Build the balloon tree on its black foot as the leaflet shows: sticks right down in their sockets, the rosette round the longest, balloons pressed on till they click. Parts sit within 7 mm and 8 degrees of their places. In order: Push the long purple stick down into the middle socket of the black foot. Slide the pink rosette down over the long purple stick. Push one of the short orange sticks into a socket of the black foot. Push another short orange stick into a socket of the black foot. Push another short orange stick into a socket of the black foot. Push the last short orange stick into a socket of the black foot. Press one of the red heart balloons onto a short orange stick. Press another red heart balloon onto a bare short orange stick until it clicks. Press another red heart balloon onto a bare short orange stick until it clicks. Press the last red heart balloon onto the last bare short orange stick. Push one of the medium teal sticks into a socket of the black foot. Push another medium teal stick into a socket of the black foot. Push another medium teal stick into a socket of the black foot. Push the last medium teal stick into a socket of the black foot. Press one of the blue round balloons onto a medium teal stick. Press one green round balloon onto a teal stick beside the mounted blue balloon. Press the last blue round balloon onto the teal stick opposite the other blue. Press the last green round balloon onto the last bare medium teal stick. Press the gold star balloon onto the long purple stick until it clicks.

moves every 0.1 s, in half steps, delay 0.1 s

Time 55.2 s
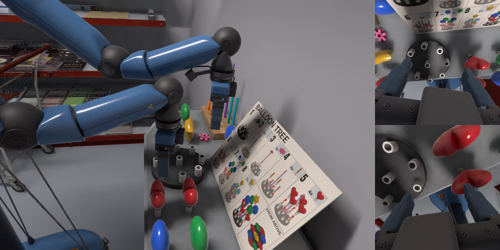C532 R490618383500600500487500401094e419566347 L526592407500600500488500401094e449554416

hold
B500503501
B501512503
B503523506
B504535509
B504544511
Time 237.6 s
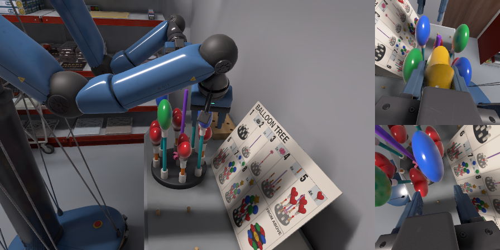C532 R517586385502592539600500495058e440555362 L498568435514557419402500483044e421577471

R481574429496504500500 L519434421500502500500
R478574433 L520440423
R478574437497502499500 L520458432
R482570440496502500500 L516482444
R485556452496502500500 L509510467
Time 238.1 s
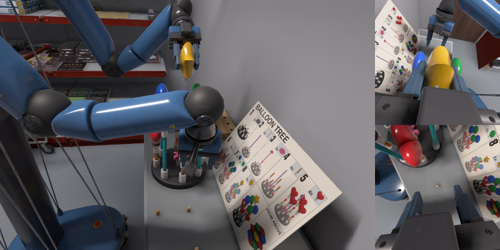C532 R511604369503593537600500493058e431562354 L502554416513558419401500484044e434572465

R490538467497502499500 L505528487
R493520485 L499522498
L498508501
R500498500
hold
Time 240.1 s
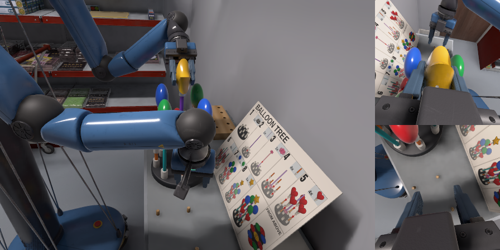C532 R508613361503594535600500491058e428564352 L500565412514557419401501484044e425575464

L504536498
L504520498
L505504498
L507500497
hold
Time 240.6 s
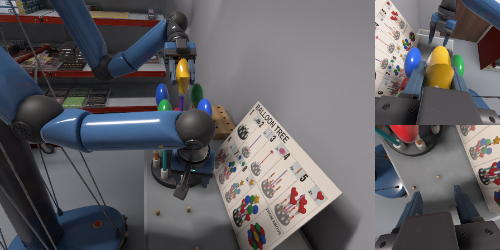C532 R508613361503594535600500491058e428564352 L499565412514557419401501483044e425576464

hold
hold
L496500500500500500514
hold
hold
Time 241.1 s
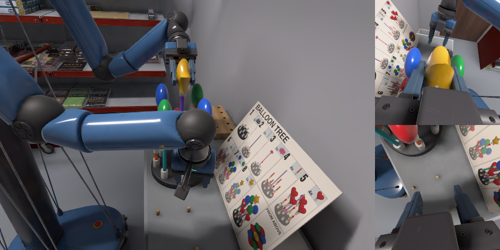C532 R509613361503594535600500491058e428564352 L500565412514557419401501483044e426575464

hold
L499498503
L496488515
L494478529
L490472542498498501500
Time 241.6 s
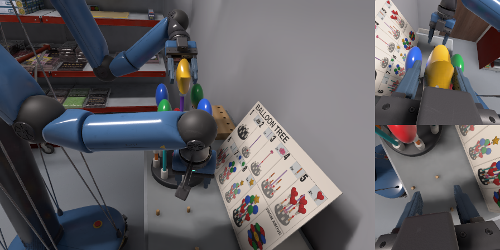C532 R509613361503594535600500491058e428564352 L500563414513558419401500484058e426575464

L489470553497496499500
L489470567495488498500
L487474578490478498500
L485476584488472497500
L484478586485468496500
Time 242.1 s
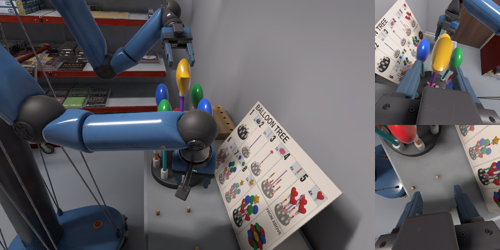C532 R509614361503594535600500491058e428564352 L497556432524553419404500471058e424576470

L485482588486468493500
L486484585485468491500
L489484577488470492500
L490486570490472493500
L494490553493480494500
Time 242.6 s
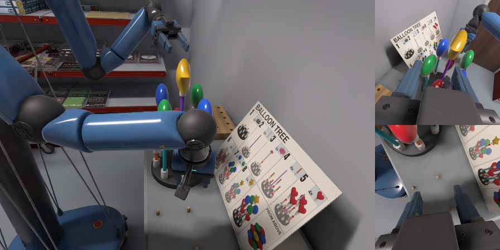C532 R509613361503594535600500491058e428564352 L494550455551540424417500444058e411579474

L494494536494486496500
L498496519
hold
hold
hold
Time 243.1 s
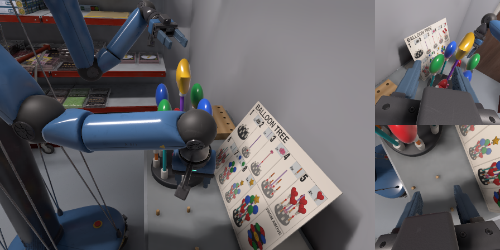C532 R509613361503594535600500491058e428564352 L493549462558536427422499437058e407580474

hold
hold
hold
hold
hold
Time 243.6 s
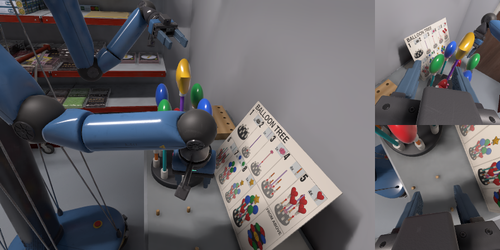C532 R509613361503594535600500491058e428564352 L493549462558536427422499437058e407580474

hold
hold
hold
hold
hold
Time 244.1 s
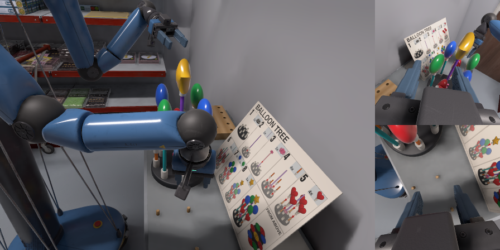C532 R509613361503594535600500491058e428564352 L493549462558536427422499437058e407580474

done
